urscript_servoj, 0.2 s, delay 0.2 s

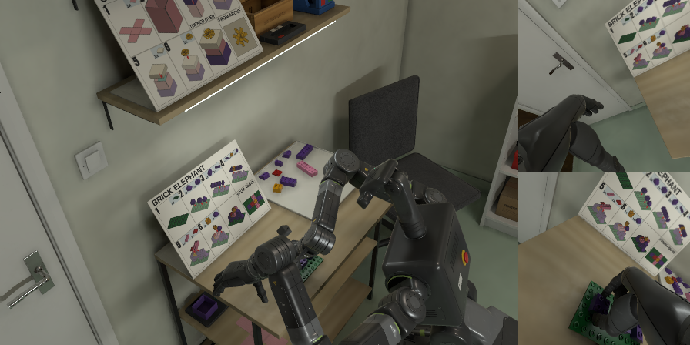R joints 141 -10 -94 92 83 -97 115, 487 142 809, 0 0 -100, 96 -27 0, 16, tips 14 24 124, 15 64 125, 6 45 63, -10 43 55, -22 42 51. L joints 147 69 -70 93 90 -107 24, 500 412 1015, 0 0 -100, -100 0 0, 96, tips 15 12 123, 21 -106 124, 4 -106 125, -13 -107 122, -28 -104 102. Torso joints 56. Base. Camera 77 1090 2001, 36 -71 -61, -91 -41 -7
servoj([2.4632, -0.1758, -1.6431, 1.5992, 1.4542, -1.6855, 2.0047]) # right
rq_move(214) # right
set_thumb([0.014, 0.024, 0.124]) # right
set_index([0.015, 0.064, 0.125]) # right
set_middle([0.006, 0.045, 0.063]) # right
set_ring([-0.010, 0.043, 0.055]) # right
set_little([-0.022, 0.042, 0.051]) # right
servoj([2.5667, 1.2069, -1.2141, 1.6296, 1.5652, -1.8745, 0.4165]) # left
rq_move(0) # left
set_thumb([0.015, 0.012, 0.123]) # left
set_index([0.021, -0.106, 0.124]) # left
set_middle([0.004, -0.106, 0.125]) # left
set_ring([-0.013, -0.107, 0.122]) # left
set_little([-0.028, -0.104, 0.102]) # left
set_torso([0.056])
set_base([0.000, 0.000, 0.0000])

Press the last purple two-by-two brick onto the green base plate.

servoj([2.4682, -0.1742, -1.6357, 1.5947, 1.4601, -1.6905, 1.9960]) # right
rq_move(254) # right
set_thumb([0.018, 0.054, 0.115]) # right
set_index([0.020, 0.036, 0.114]) # right
set_ring([-0.011, 0.044, 0.055]) # right
set_little([-0.021, 0.042, 0.051]) # right
servoj([2.5672, 1.2074, -1.2138, 1.6311, 1.5656, -1.8750, 0.4174]) # left
set_base([0.000, 0.000, 0.0001])
